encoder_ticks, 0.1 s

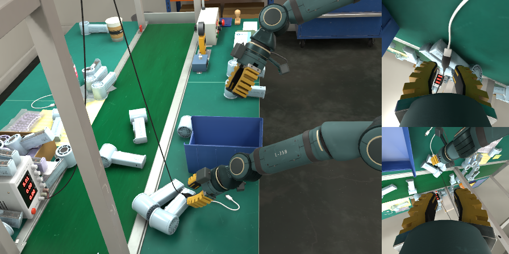R joints 17 31 13 83 12 41 -36, 686 -223 1087, 47 48 -74, -37 87 33, 34. L joints -33 88 -33 51 -28 7 71, 803 -110 815, 75 -11 -65, -7 96 -25, 33. Torso joints 71. Camera 639 628 1629, 16 -78 -61, -99 -14 -8
2236,2395,2197,2988,2186,2516,1644,34,1674,3051,1671,2623,1728,2129,2858,33,71

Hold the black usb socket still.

2236,2395,2197,2988,2186,2517,1644,32,1714,3086,1707,2531,1721,2176,2828,32,71
